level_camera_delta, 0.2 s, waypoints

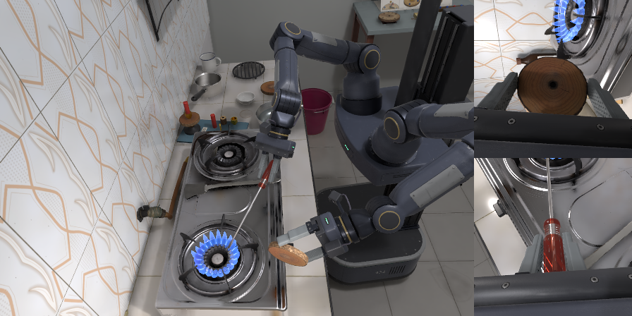R 7 738 688, -33 78 -53, -85 -1 52, 25. L 48 706 415, -93 35 -13, 35 94 2, 92. Base. Camera 932, -8 69 72, 99 11 0

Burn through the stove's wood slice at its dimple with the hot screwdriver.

R500500500500500500475 L500500500500500500490 B500500500
